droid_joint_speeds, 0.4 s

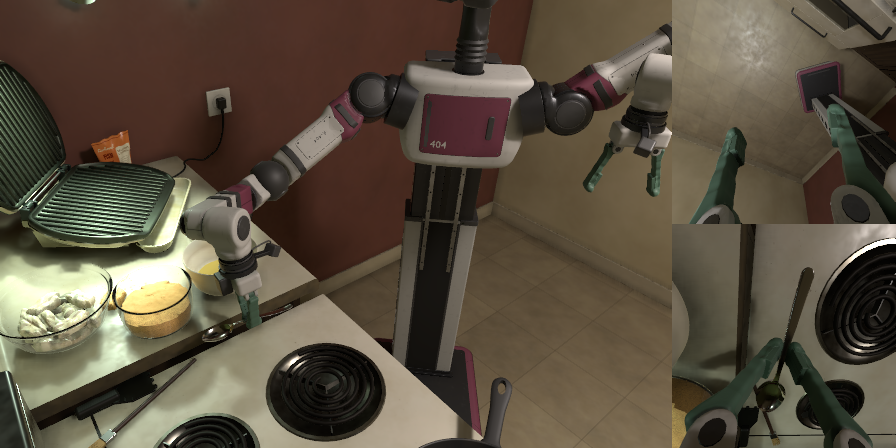R joints 33 48 61 -131 102 -141, 479 -395 84, 1 11 -99, 76 65 8, 6. L joints 5 130 126 -53 72 -151, 271 287 318, 0 0 -100, 0 -100 0, 100. Torso joints 820. Camera 1183 -135 775, -83 -11 -54, -14 99 1

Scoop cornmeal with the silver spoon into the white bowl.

[0.04, 0.18, -0.13, 0.44, -0.14, 0.35, 1.00, 0.00, 0.00, 0.00, 0.00, 0.00, 0.00, 0.00, 0.000]
